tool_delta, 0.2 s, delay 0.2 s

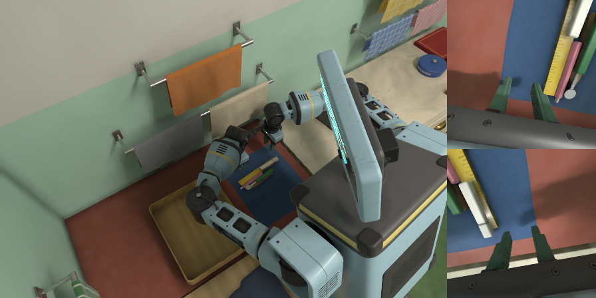R 168 1170 800, 0 100 -1, -54 1 84, 33. L 20 1169 696, 1 100 -1, 54 -1 -84, 33. Base. Camera 1220, -3 83 55, 100 3 0

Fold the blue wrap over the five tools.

R516500526500500500500 L488485526500500500500 B500500500
